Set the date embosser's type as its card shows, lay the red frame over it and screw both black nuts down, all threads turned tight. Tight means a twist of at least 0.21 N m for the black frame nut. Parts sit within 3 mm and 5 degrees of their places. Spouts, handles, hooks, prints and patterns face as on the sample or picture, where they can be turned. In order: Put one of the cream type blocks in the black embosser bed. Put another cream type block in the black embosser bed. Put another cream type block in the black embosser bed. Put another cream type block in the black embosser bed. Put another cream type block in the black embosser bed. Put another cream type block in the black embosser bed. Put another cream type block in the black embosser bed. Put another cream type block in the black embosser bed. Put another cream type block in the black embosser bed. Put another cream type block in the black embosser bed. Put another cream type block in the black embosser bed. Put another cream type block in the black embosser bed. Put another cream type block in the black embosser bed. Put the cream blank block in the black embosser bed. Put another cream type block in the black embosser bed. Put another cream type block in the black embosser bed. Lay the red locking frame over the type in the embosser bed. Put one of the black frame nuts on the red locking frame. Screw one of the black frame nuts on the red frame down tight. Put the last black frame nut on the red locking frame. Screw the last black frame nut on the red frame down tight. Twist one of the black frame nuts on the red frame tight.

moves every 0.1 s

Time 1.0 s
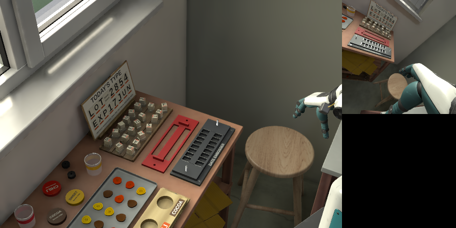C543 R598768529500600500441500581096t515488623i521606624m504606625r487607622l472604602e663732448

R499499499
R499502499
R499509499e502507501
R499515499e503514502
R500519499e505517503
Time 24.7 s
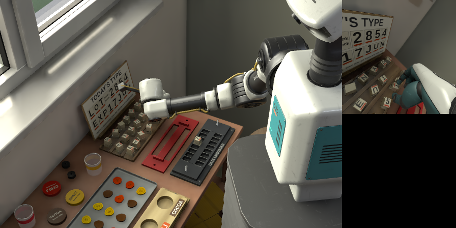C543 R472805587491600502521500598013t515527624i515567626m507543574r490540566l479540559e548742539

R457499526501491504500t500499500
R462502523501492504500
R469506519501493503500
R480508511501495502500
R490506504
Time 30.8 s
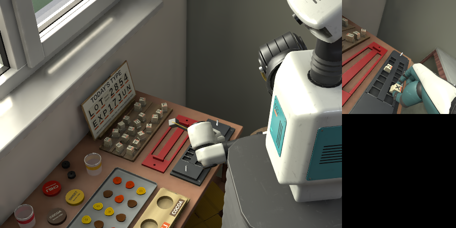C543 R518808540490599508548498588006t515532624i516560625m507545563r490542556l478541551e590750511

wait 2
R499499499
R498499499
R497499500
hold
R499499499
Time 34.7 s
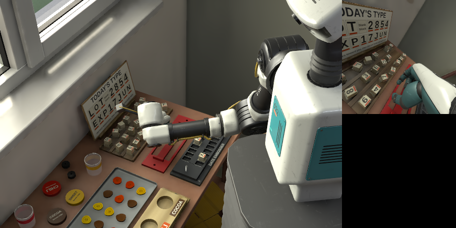C543 R471805559488599504527500596013t515527624i515567626m506543574r490540566l479539560e550753522

R452498519500493501500
R452498519500493501500
R453499519500492501500
R460502516501493501500
R468505513501495501500
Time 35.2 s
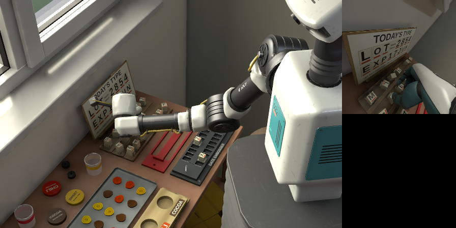C543 R447805570487599502514500599013t515527624i515567626m506543574r490540566l479539560e527747520

R480507507500497501500
R490506503500498501500
R497503500
hold
hold
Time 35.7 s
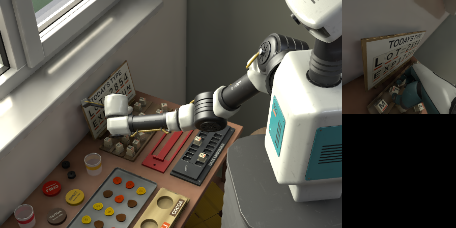C543 R441808572486599501511500599013t515527624i515567626m506543574r490540566l479539560e520745518

hold
hold
R502498499
R503498500
hold
hold
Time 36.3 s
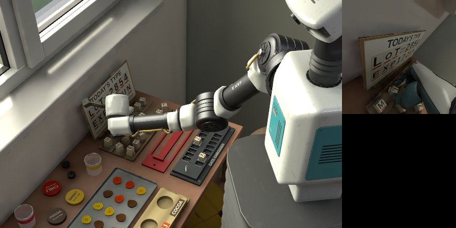C543 R442809572486599501511500599013t515527624i515567626m506543574r490540566l479539560e521745518

hold
R500504499
R500509498501501500500
R500511498
R501509498
R501504499
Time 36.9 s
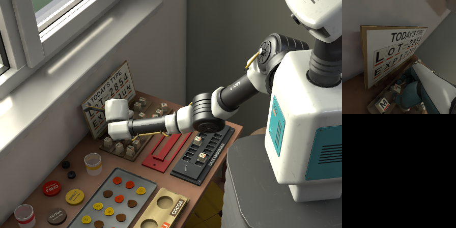C543 R441813572486599502512500599013t515527624i515567626m506543574r490540566l479539560e518744517

hold
hold
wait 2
R501499500t500504500i500494500
hold
R501499499t500504500i500493499
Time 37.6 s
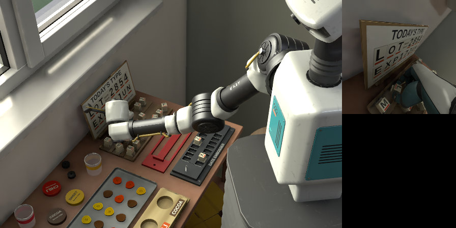C543 R441814572486599502512500599008t515530624i515562626m506543574r490540566l479539560e518744516

R501499499t501504500i501493499
Rt501501500i501496499
R501497499t501507498i501492498m500500499r500500498l500500499
R501492499t501512496i502488496m500500497r500500497l500500497
R501486499t501514495i502487495
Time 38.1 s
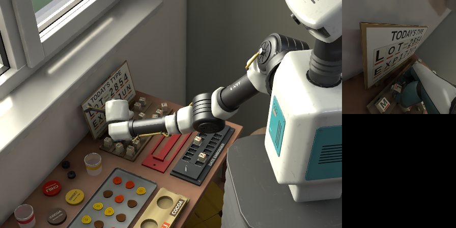C543 R441813572486599502512500599005t515531624i516559625m506543572r490540564l479539558e519744517

R501476499500499500500t501514496i502486495m500500497r500500497l501500497
R502469498500497500500m500500497r500500497
R506472496500491500500t501514496m500500497l501501498
R511481492500484500500m500500497r500500497l500500498
R517490487500473501500
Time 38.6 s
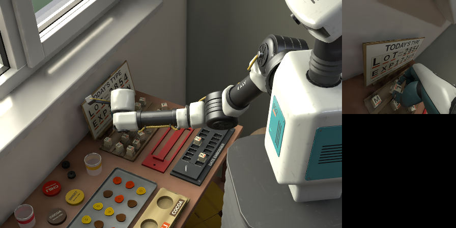C543 R443802570486599500500500600005t515531624i516559625m507544568r490540560l479540555e529747522

R522495482500464502500m500500497r500501497l500500498
R525498479500457502500
R525498479499455502500m500500497r500501498l500501498
R524498479498453501500
R523498480497454500500
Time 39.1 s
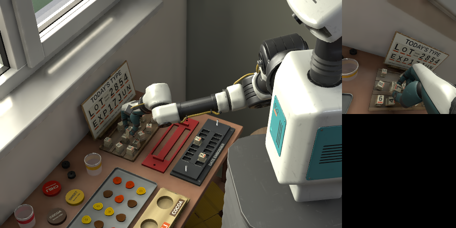C543 R457801559488599488428500569005t515531624i516559625m507544564r490541557l478540552e558743540

R522498481497454499500m500501498r499501499l500501499
R522498482497455499500
R522498484497457498500
R521499486498461498500r500502499l500501500
R522498487499464498500
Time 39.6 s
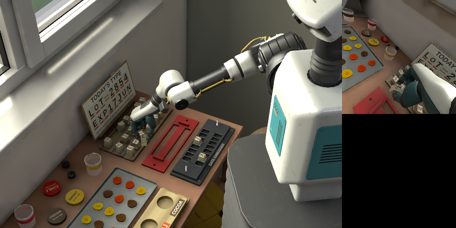C543 R469801550504598481400504501006t515531624i516559625m507545562r490543556l478542551e565722558

R525498487500464499500
R528498488500465500500
R532498488500465501500
R536498489500466501500
R538498490500467502500
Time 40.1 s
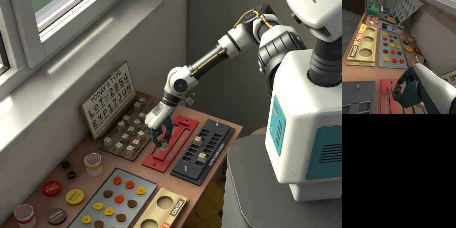C543 R485801544513598487417504444006t515531624i516559625m507545562r490543556l478542551e560703568

R539498491500468504500
R539499492500471504500
R536500494499474504500
R528506496499481503500
R516513499499489502500
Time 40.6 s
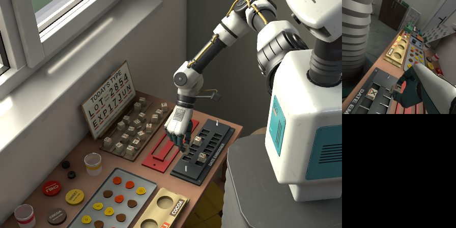C543 R503804541511599492449499414006t515531624i516559625m507545562r490543556l478542551e553691571

R508515500499495501500
R502511500500498500500
R500505500
R499501499
hold
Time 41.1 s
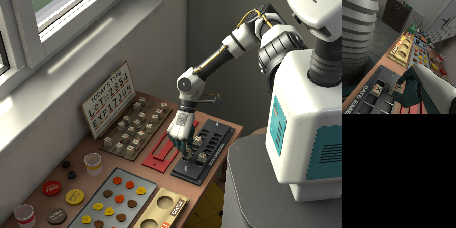C543 R504808541511599492452498413006t515531624i516559625m507545562r490543556l478542551e562702568

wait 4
R499498499
R498498499
hold
hold
hold
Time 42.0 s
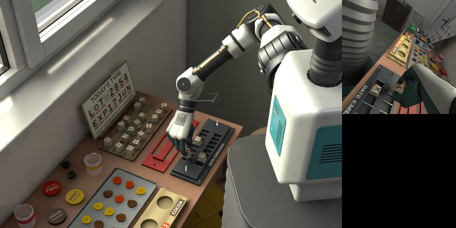C543 R503808541511599492452498413006t515531624i516559625m507545562r490543556l478542551e562702568

R501501498500501500500
R501503497
R500504497
R500505498
R500506499
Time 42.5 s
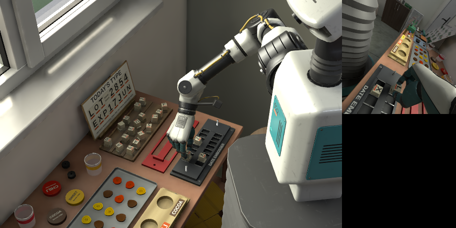C543 R504811541510599492451498413006t515531624i516559625m507545562r490543556l478542551e564706566

R499506499
R500505499
R499505499
R500503499
hold
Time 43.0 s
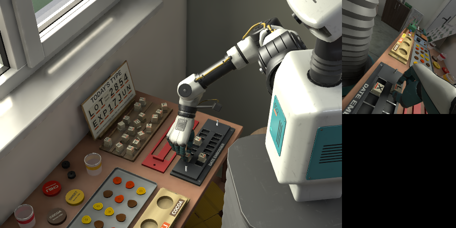C543 R504814541510599492451498413006t515531624i516559625m507545562r490543556l478542551e566712564

hold
Rt501507498i501493498
R500498499t501500500i500499500
R500497499t500498500i500502500
R500496499t500496500i500504500
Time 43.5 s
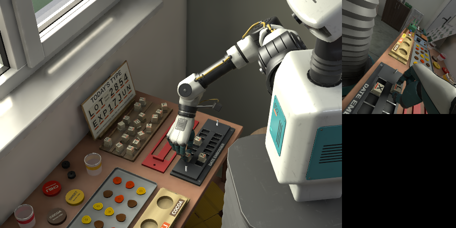C543 R504813541510599492451498413009t515529624i516561626m507545562r490543556l478542551e566711564

R499494499
R499490500i500504500m500500501
R497482502500501500500i499503500m500500502r500499502l500500503
R493477506501502501500m500499507r500498506l501498505
R485481513502504502500m500498508r500498504l501497506
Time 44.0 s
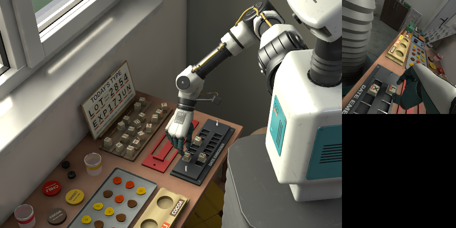C543 R502807542510599492450498414013t515527624i515566626m507544565r490542558l478541554e560700569

R477490521503506503500i500501500m500499504r500498506l501499503
R469495528503509504500m500500502r500499505l500500502
R465498533504510505500m500500502l500500502
R464498535504510505500r500500502
R463499535505510505500m499500502r500500501
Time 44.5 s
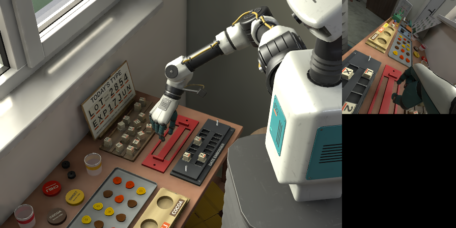C543 R485805559501600498437499423013t515527624i515567626m507543572r490540565l478540559e558704567

R463498534505510505500m499500502r500500501l501500501
R463499534506510505500
R463499534506510505500m500501502l501499501
R464499533506510505500
R468502529505509504500
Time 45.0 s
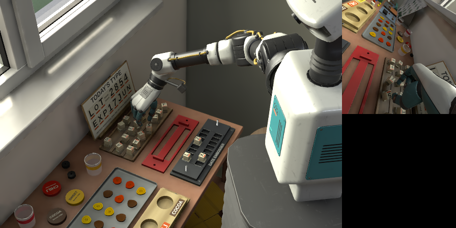C543 R466805577493600507424499435014t515527624i515567626m506543574r490540566l479539560e551719560

R474506523505507503500
R483507514504504502500
R492506507502502501500
hold
R500500499
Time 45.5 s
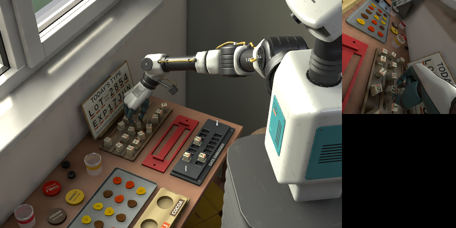C543 R460809583492599510421500439014t515527624i515567626m506544574r490540566l479539560e541726554

hold
hold
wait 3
R502497499
hold
hold
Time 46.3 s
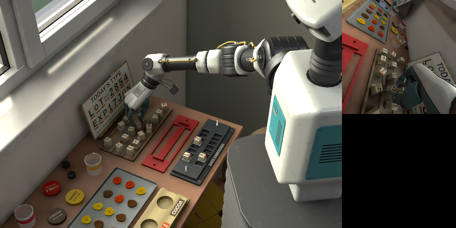C543 R460808583492599511421500439014t515527624i515567626m506544574r490540566l479539560e541726554

hold
R500503498501501500500
R500509498
R500511498
R500509498
R500505498
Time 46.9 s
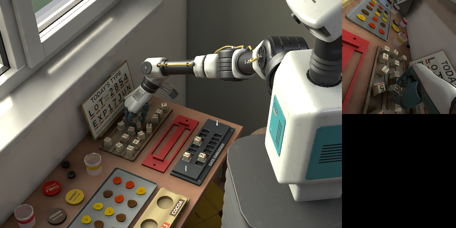C543 R460813583492599511420500440014t515527624i515567626m506544574r490540566l479539560e538728551

hold
hold
hold
Rt500504501i500494500
hold
R501499499t500504500i500494500
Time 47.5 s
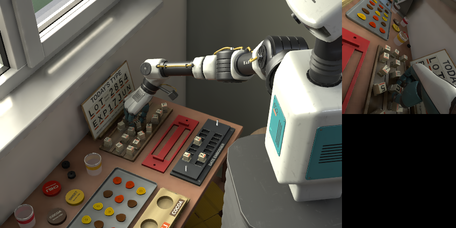C543 R460814583492599511420500440009t515529625i515563626m506544574r490540566l479539560e538728551

Rt500506500i501494500
Rt500506500i500497500
R501497498t501505498i501494498l500500499
R501493498t501510496i502489496m500500497r500500497l500500498
R501486499t502514495i503484494l501500497
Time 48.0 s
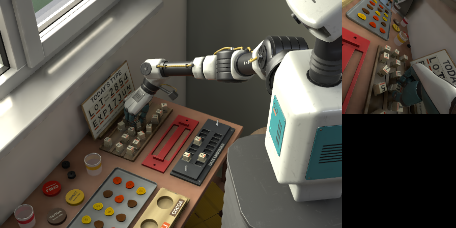C543 R460813583492599511420500440006t515531624i516560626m506544574r490540565l479539559e538728551

R501475499i502486495m500500497r500500497
R502468499500501500500t502515496i502486495m500500497r500500497l501501497
R503471496500505500500m500500497r500500497
R505480494500510499500m500500497r500500497l500500498
R508490492501516498500m500500497r500500497l500500498
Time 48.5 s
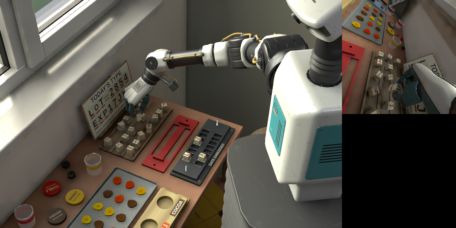C543 R461802582493599512416501446005t515532624i516559625m506544569r490540561l479540555e548720559

R510496491501520498500
R512498489501522498500m500500497r500501497l500501498
R512498489500523498500
R512498490500523498500m500500497
R513498491500524498500r499501499l500501499
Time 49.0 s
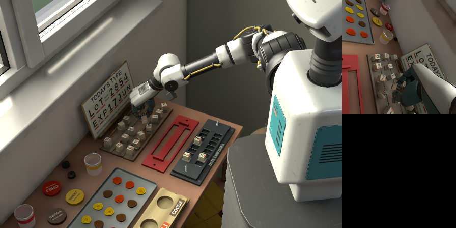C543 R467801578502599514402505480005t515532624i516560625m506544565r490541557l479540552e560716562

R514498491500524499500
R517498491500526499500
R519498491501528499500m500501499r500502499l500501499
R521498492501529500500
R523498493501530501500
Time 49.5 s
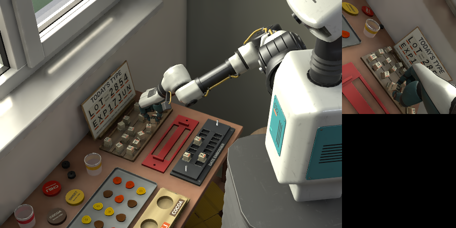C543 R476801574510599512403507525006t515532624i516560625m506545563r490543556l478542551e568716562

R526498493501531500500
R527498493501532500500
R529499493501532501500
R531499494501532501500
R532499494501533500500
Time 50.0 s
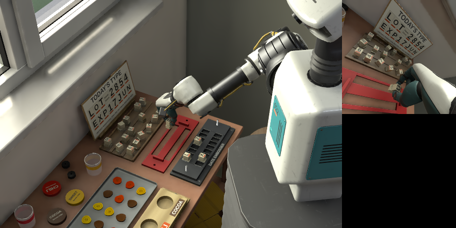C543 R491801571514599507431504573006t515532624i516560625m507545563r490543556l478542551e575718559

R533499493501534500500
R535499493502534500500
R536499493502534500500
R537499493502535499500
R537500493501535499500
